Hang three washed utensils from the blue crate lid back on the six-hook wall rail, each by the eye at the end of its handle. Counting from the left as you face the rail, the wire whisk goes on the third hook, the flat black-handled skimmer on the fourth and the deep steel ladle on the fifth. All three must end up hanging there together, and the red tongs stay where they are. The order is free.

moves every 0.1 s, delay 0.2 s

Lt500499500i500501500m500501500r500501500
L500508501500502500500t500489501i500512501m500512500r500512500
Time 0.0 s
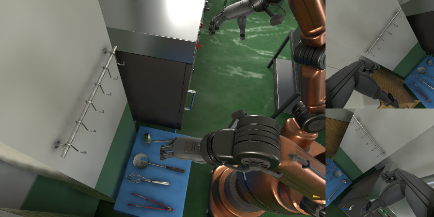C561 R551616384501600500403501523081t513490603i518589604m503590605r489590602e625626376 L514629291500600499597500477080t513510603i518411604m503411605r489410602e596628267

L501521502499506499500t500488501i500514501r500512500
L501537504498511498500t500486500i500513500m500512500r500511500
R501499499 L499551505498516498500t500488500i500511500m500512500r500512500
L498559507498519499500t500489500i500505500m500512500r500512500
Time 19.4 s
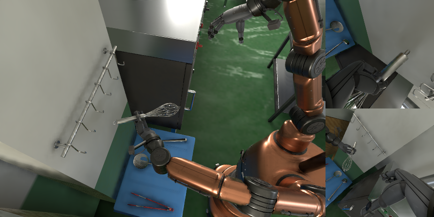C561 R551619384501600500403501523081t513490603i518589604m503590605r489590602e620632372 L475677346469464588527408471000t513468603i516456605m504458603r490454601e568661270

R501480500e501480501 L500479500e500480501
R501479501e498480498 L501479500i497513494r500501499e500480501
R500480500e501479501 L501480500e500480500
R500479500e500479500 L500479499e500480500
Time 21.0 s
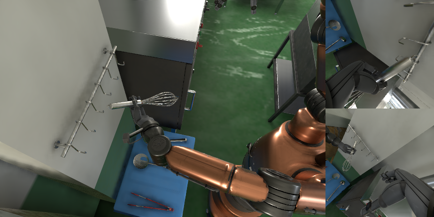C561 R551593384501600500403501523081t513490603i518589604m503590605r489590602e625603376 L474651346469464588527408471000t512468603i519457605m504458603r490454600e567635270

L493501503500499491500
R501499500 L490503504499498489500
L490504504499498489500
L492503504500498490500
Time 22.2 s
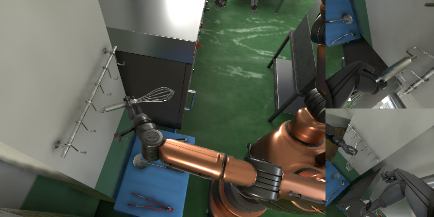C561 R551593384501600500403501523081t513490603i518589604m503590605r489590602e625603376 L468656349458472587507404473000t512468603i519457605m504458603r490454600e564642280

L500507499500501505500
L500505499
hold
hold
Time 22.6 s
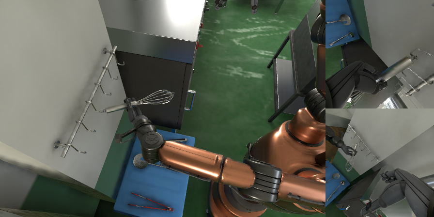C561 R551593384501600500403501523081t513490603i518589604m503590605r489590602e625603376 L468659349460471587511404473000t512468603i519457605m504458603r490454600e564643279

hold
L500506499500501507500
L498513498500502515500
L495515497499502517500t505489496r500499501
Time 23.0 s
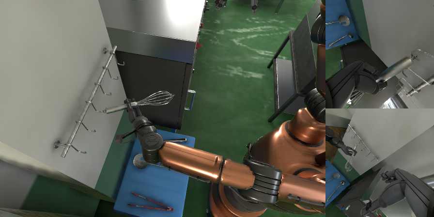C561 R551593384501600500403501523081t513490603i518589604m503590605r489590602e625603376 L468660349461470587513405473000t512468603i519457605m504458603r490454600e564643278

L494514498499502517500
L493513500499501517500
L492513500498499517500
L491512500498498517500
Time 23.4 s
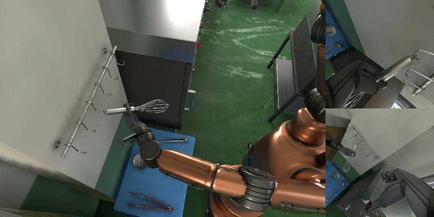C561 R551593384501600500403501523081t513490603i518589604m503590605r489590602e625603376 L466666348473462589536411473000t513468603i519457605m504458603r490453601e561649275

L490511500498498517500
L489511500497496516500
L488510501496495516500
L488509501495495515500
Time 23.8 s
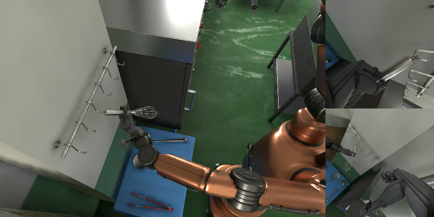C561 R551593384501600500403501523081t513490603i518589604m503590605r489590602e625603376 L462672348480459589558422477000t513468603i519457605m504458603r490453601e559659275

L489508499494494513500
L490507497491493510500
L490507494487493508500
L491506493486494507500
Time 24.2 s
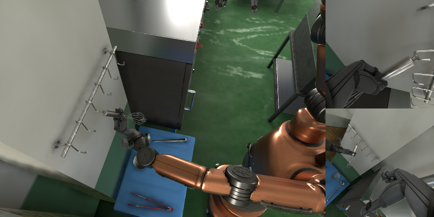C561 R551593384501600500403501523081t513490603i518589604m503590605r489590602e625603376 L457676348481463591575435489000t514468603i519459605m504458603r490453601e558668279

R500500500 L492505492485495506500
L493504491484496505500
L494503491485496504500
L496502494491497502500t503490497
